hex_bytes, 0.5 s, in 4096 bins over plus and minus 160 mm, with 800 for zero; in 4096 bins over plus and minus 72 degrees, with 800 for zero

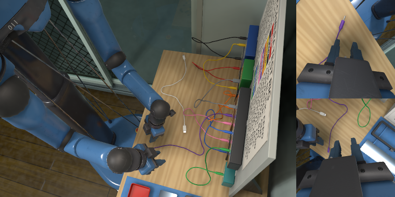R -108 912 238, 42 88 23, 49 0 -87, 28. L -160 1065 380, -31 94 -14, -41 0 91, 30. Base. Camera 1156, -14 87 47, 99 16 0

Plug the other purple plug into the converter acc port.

800800800800800800B4B8F8716B6B78E80A93FADE800800800
